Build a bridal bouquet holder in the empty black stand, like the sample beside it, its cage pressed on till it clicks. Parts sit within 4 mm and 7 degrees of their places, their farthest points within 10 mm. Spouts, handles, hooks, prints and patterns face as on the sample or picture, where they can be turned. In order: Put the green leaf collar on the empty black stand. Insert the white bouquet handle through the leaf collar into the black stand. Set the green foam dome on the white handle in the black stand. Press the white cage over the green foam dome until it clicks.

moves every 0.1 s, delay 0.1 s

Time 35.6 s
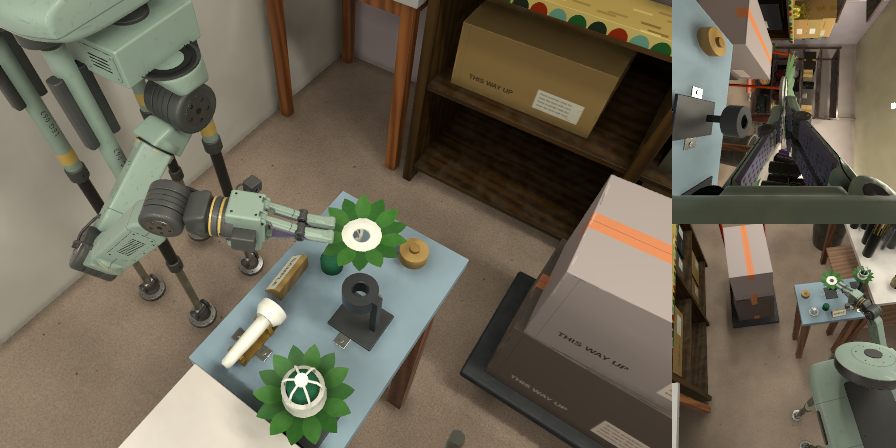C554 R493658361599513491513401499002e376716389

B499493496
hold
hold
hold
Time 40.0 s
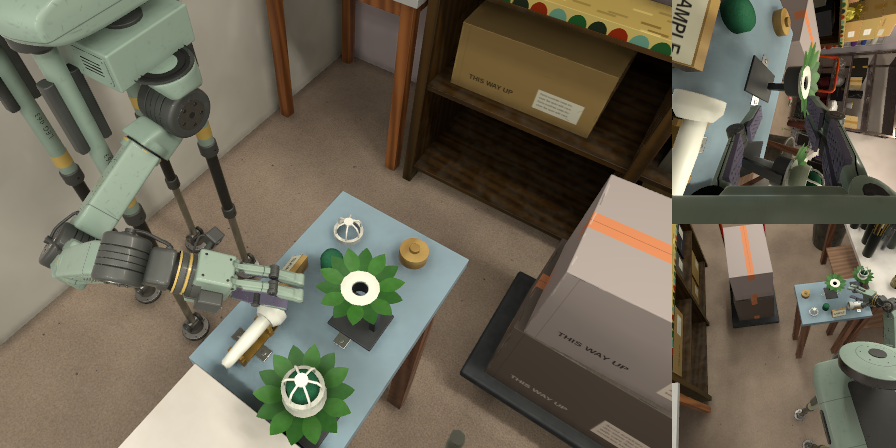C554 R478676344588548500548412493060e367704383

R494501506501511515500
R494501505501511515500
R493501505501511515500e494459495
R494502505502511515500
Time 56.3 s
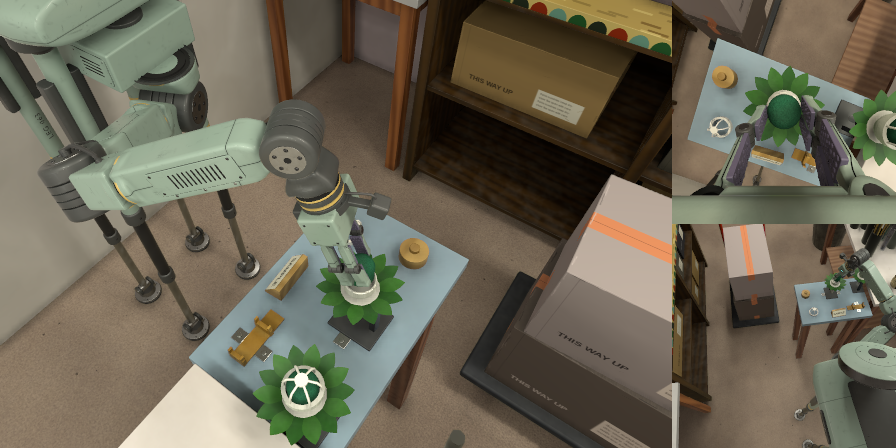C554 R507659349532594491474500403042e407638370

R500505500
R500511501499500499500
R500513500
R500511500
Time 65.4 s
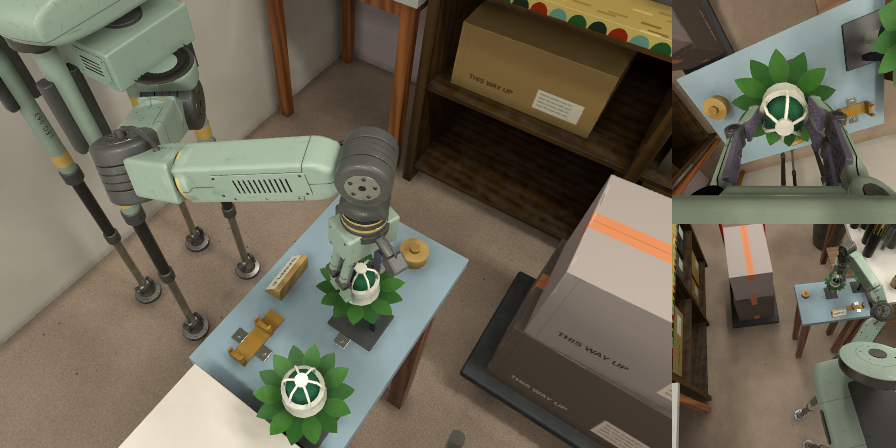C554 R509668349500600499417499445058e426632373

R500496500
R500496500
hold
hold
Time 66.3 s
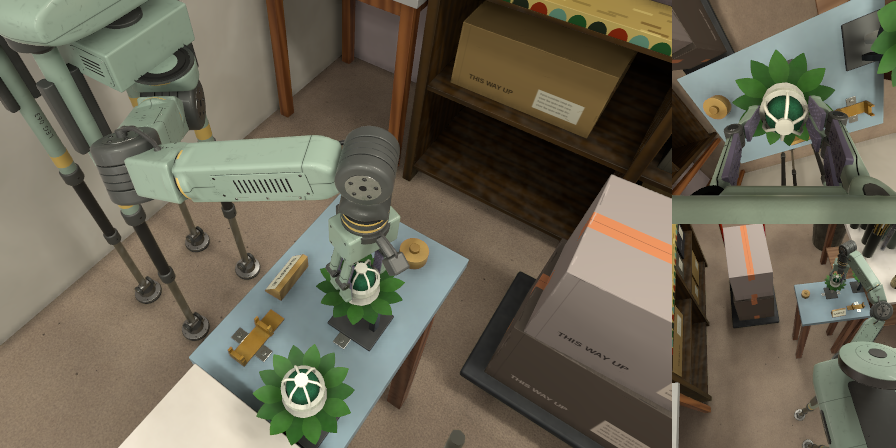C554 R509668348500600500417499445061e426632373

hold
hold
hold
R500497500
R500482501
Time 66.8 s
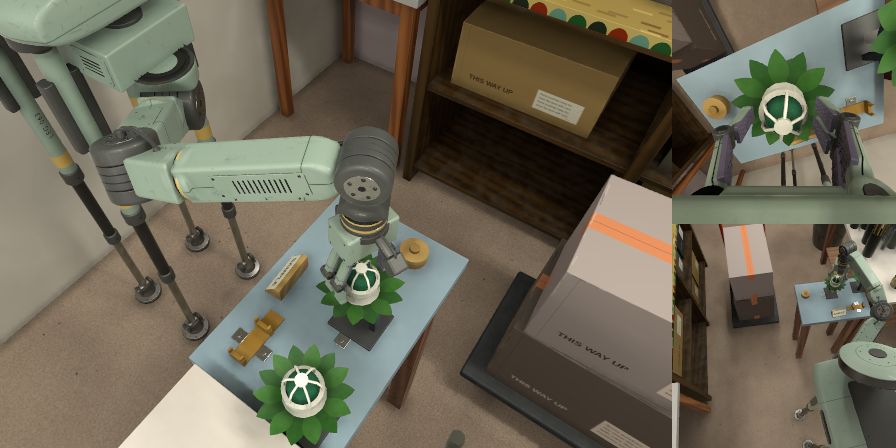C554 R508668348500600500417499445076e426632373

R498465503
R491456509
R485457516
R481462520
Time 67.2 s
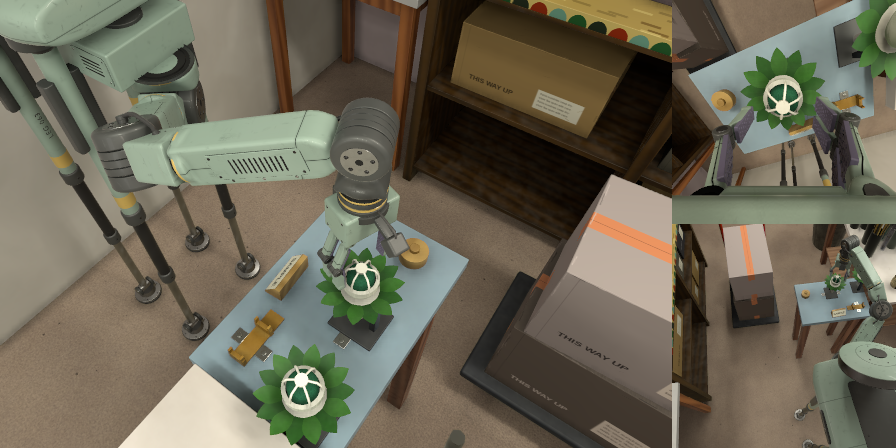C554 R507656350500600500417500445076e427627376

R482470520
R488484512
R495495504
hold
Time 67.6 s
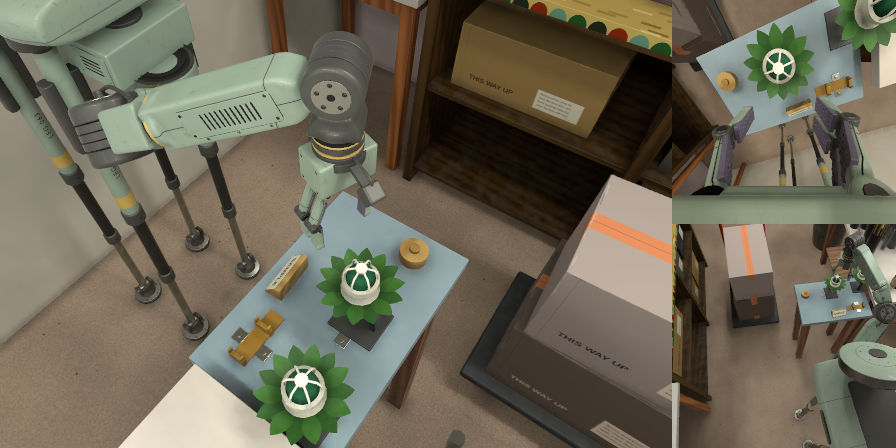C554 R500643357500600499417500445076e421620380

R501500500
hold
hold
hold
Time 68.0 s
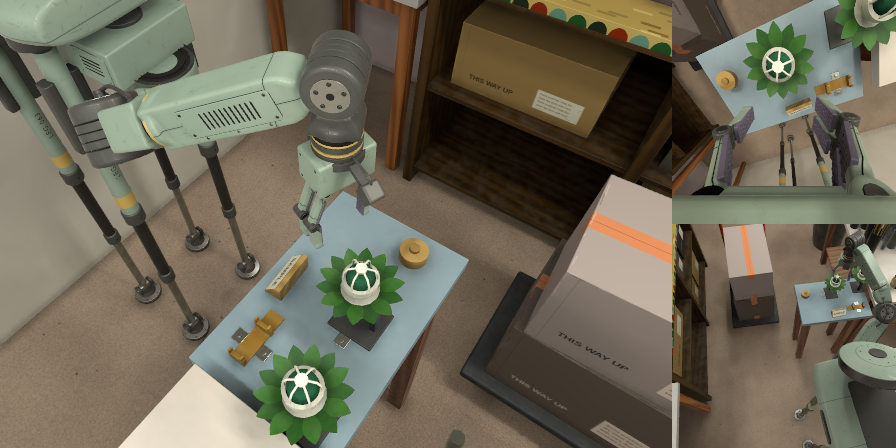C554 R500643357500600500417500445076e422620380

hold
hold
hold
hold
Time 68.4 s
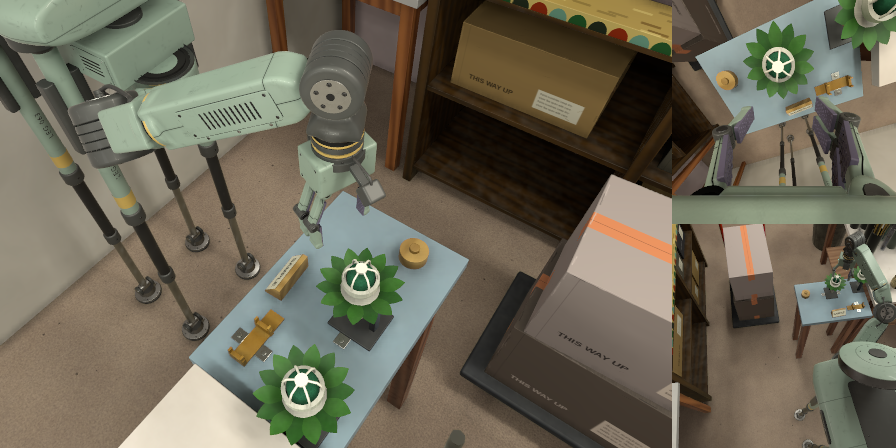C554 R500643357500600500417499445076e422620380

hold
hold
hold
hold
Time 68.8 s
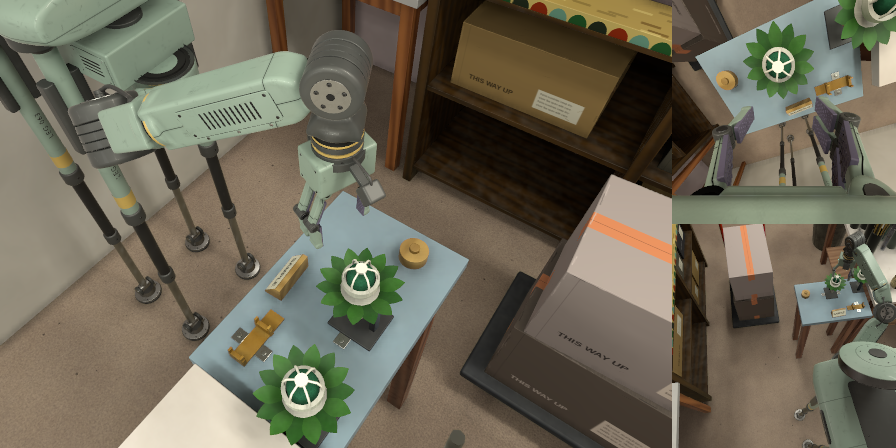C554 R500643357500600500417499445076e422620380

done
